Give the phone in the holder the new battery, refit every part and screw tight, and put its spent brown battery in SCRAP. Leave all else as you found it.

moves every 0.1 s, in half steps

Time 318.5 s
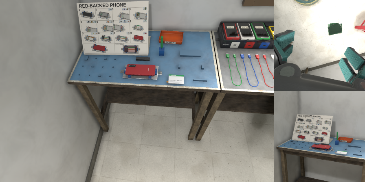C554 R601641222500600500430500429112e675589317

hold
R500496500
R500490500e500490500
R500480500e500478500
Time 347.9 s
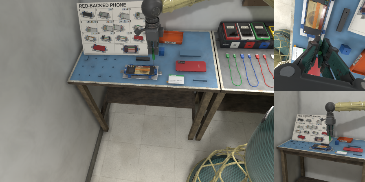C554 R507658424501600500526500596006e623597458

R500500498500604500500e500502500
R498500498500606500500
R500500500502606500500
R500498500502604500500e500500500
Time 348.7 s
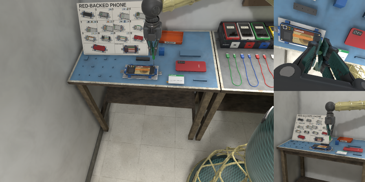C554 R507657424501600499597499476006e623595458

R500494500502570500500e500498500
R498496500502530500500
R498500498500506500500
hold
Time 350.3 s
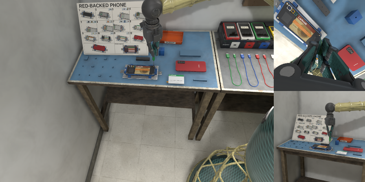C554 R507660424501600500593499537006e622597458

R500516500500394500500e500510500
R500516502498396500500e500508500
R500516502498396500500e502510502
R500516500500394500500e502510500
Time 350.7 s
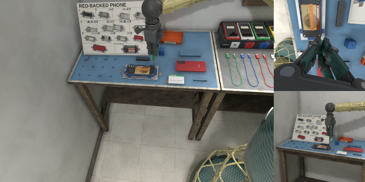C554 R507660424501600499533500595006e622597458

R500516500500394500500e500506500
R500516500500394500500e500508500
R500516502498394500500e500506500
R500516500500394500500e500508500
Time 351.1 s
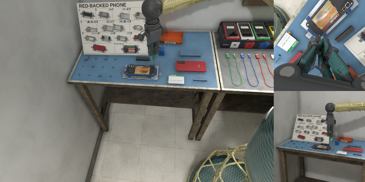C554 R507660424501600499457501590006e622597458

R500516500500394500500e500508500
R498516500498394500500e502510502
R498516502498394500500e502510500
R500516500500394500500e500506500
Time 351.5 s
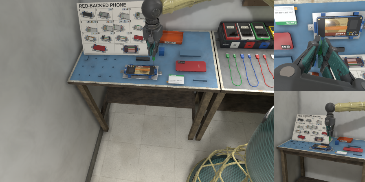C554 R507660424501600499406501535006e622597458

R500516500500394500500e500510500
R500516500498394500500e500506500
R500516500498394500500e500508500
R500516500500396500500e500508500
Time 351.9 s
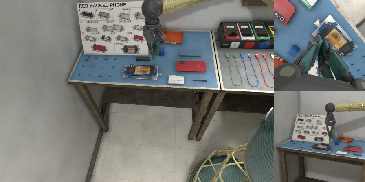C554 R507659424501600500409501459006e622598458

R498518500498396500500e498508500
R498518500498394500500e498508500
R500518500498394500500e500508500
R500518500500394500500e504512502
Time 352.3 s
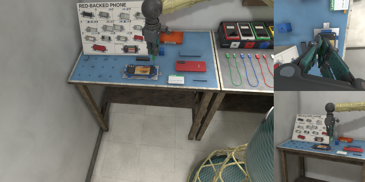C554 R507659424501600500463500407006e622598458

R500514500498408500500
R500502500498446500500
R500494500500494500500
R500492500500546500500
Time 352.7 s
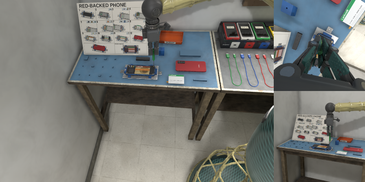C554 R507659424501600500502500400006e623598458

R500494500500586500500e502498500
R500498498500602500500
R500500498500604500500e500504500
R500498500502604500500
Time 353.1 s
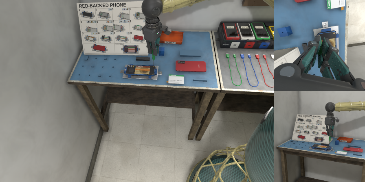C554 R507658424501600499438500422006e623597458

R500500498502604500500
R500500498500604500500e500500500
R498500500500604500500
R500500500500604500500e500502500
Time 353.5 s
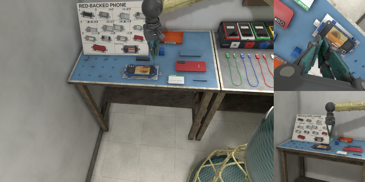C554 R507659424501600500401501488006e623597458

R500500498500604500500
R500500498502604500500
R500498500502604500500e500496500
R500498500500604500500
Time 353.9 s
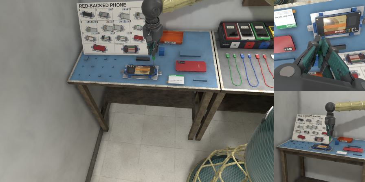C554 R507658424501600500420501560006e623596458

R500500500500604500500e500500500
R500500500502604500500
R500500498502604500500e500500500
R500498498500604500500
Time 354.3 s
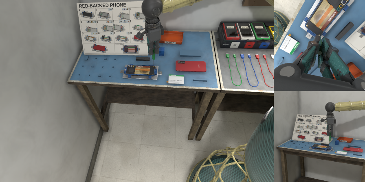C554 R507658424501600500485500599006e623595458

R500500500500604500500e498504500
R500500500502604500500
R500502498502606500500
R498500498500604500500
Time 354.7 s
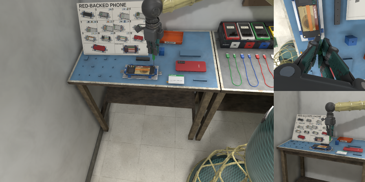C554 R507659424501600500558500581006e622595458

R498498500500604500500e500500500
R500498500502604500500
R500496500502606500500
R500490498500604500500e502496500
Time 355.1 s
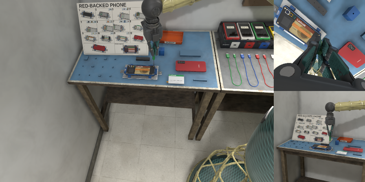C554 R507658424501600500598499517006e622593457

R500490498500604500500e502496500
R500492500502604500500e502494500
R500492500502578500500e500496500
R500496498500536500500e500500500
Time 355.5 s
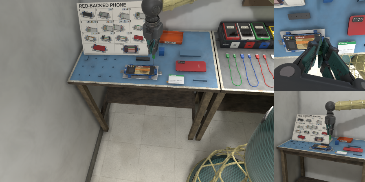C554 R507656424501600500586499450006e623593457

hold
hold
R498500500500500500500
R498510500
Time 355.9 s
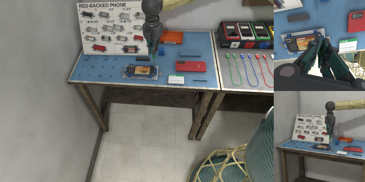C554 R507657424501600500584499446006e623593457

R500520498
R500524498
R500522500500494500500
R500516500500458500500
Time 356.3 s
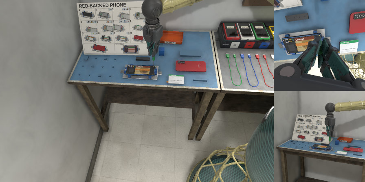C554 R507659424501600500587499451006e622594457

R498516500500418500500
R498516500498398500500e498510500
R500516500498394500500e500516500
R500516500500396502500e504516502
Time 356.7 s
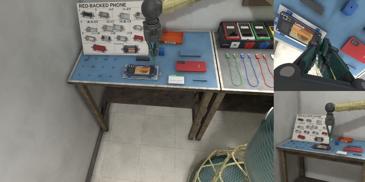C554 R507659424501600500598499522006e622594457

R500516500500396502500e506514503
R500516500498394500500e498506500
R498516500498394500500e500508500
R500516500498394500500e498514500
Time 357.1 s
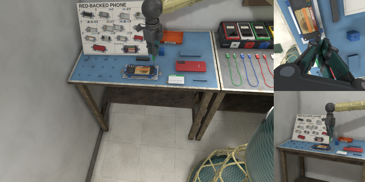C554 R507659424501600500555500583006e622595458

R500516500500394500500e500510500
R500516500500396500500e500508500
R500516500498396500500e500508500
R500516500498394500500e502510502
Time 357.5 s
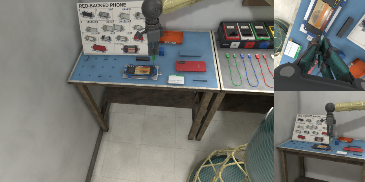C554 R507659424501600500481501598006e622595458

R500516500500394500500e502512500
R500516500500394500500e500508500
R500516500498394500500e500510500
R500516502498394500500e500506500
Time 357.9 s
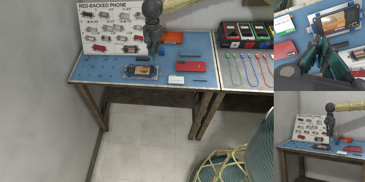C554 R507659424501600499418501557006e622596458

R500516500500394500500e498510500
R500516500500396500500e498510500
R498516500500394500500e498506500
R500516500498394500500e500508500
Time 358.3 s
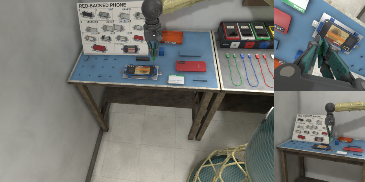C554 R507659424501600500401501483006e622596458

R500516500498394500500e500508500
R500516500498394500500e500510500
R500516500500394500500e502510502
R500516500500394500500e502510500
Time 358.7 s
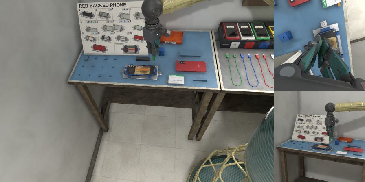C554 R507659424501600500441501419006e622597458

R500516500498396500500e500506500
R498516500498394500500e500510500
R498512500498414500500e500504500
R500500500500454500500e500500500
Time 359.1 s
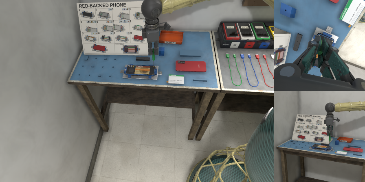C554 R507659424501600500503500400006e622597457

R500494500500504502500
R500492500500558502500
R500496498500592500500e500500500
R500498500500602500500
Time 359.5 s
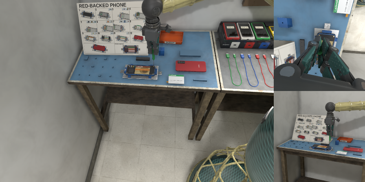C554 R507658424501600499458500409006e623596458

R500500500500604500500
R500498500500604500500e500498500
R500498498500604500500
R500502498502604500500
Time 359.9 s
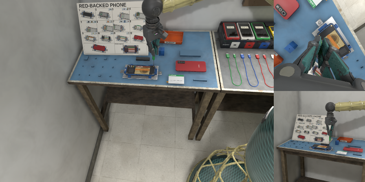C554 R507658424500600499407500464006e623596458

R500500500502604500500e500498500
R500500500500604500500
R500500500500604500500
R500500498500604500500e500498500
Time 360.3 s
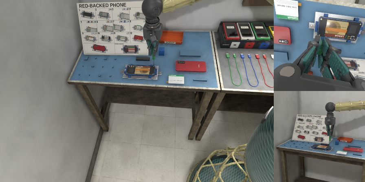C554 R507658424501600500408501539006e623594458

R500500498500604500500
R500500500500604500500e500500500
R498498500500604500500
R498500498502604500500e498502500
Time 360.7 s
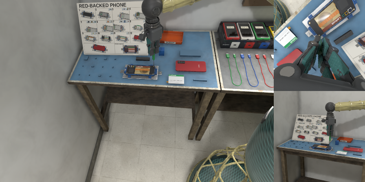C554 R507658424501600499461501592006e623594458

R500500498502604500500
R500500500500604500500
R500498500500604500500
R500498500500604500500e502496500
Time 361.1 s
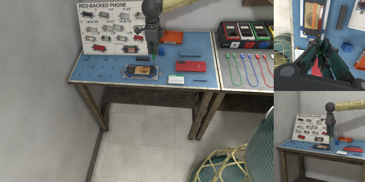C554 R507658424501600499537500593006e622593457

R500500498502604500500
R500500498502604500500e500500500
R500498498502604500500
R500498500500604500500
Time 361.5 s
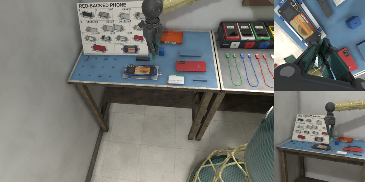C554 R507658424501600500587499550006e622593457

R498494500500604500500e500498500
R500492498500606500500
R500492498500606500500
R500490500500602500500e502492500
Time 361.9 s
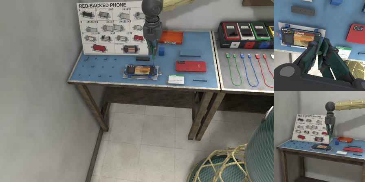C554 R507657424501600499597499474006e623591457

R500492500500568500500
R500498500502528500500
hold
hold
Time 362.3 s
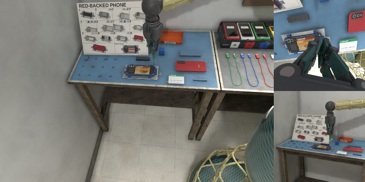C554 R507656424501600500584500446006e623590457

hold
hold
R498510498
R498520498
R500524498
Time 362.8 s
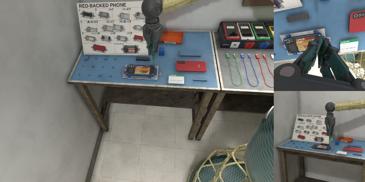C554 R507659424501600500584499446006e622591457

R500520500500494500500
R500516500500458500500
R500516500498418498500e498510500
R500516500498398498500e498512500
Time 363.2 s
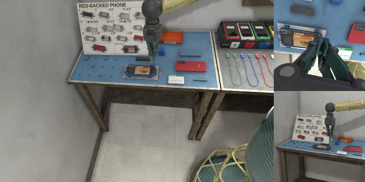C554 R507659424501600500598499483006e622592457

R500516500498394500500e500512500
R502516500500396500500e504516502
R500516500500396500500e504516502
R500516500498394500500e498508500
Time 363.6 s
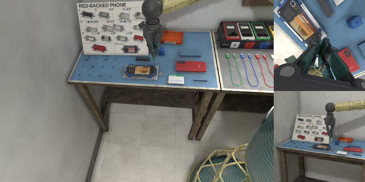C554 R507659424501600500583500556006e622593457

R500516500498394500500e500508500
R500516500500394500500e500508500
R500516500500394500500e498510500
R500516502500394500500e498512500
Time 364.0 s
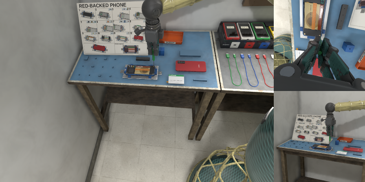C554 R507659424501600500520500598006e622594457

R500516502498394500500e504514502
R500516502498394500500e502512500
R498516502500394500500e498508500
R498516500500394500500e498510500
